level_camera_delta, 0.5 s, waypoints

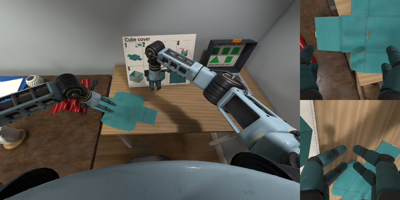R 26 510 405, 1 99 -13, 17 -13 -98, 11, tips 19 -14 130, 19 13 130, -19 13 130, -19 -13 130. L -264 512 290, 5 97 23, 96 1 -27, 112, tips 19 71 128, 19 -71 128, -19 -71 128, -19 71 128. Base. Head -4 58. Camera 596, 0 85 53, 100 0 0

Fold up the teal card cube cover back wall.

R496516507498512499503t500499500i500502501m500502501r500498501 L499517501501500499500t500500500i500500500m500500500r500500500 B500500500 E500500
